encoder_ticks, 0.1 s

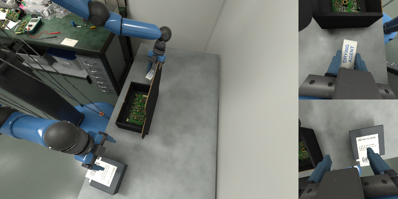R joints -4 12 101 -1 -99 3, 555 -188 157, 26 0 -97, 1 -100 0, 94. L joints 21 43 32 21 -95 -123, 572 319 69, -17 -46 -87, -98 19 9, 35. Torso joints 781. Base. Camera 759 -194 733, -19 44 -88, 94 33 -4
2004,2189,3200,2036,924,2082,94,2288,2532,2415,2292,970,654,35,781,0,0,2048

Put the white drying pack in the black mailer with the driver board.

2004,2186,3204,2037,923,2082,94,2289,2507,2473,2309,941,680,34,781,0,0,2048
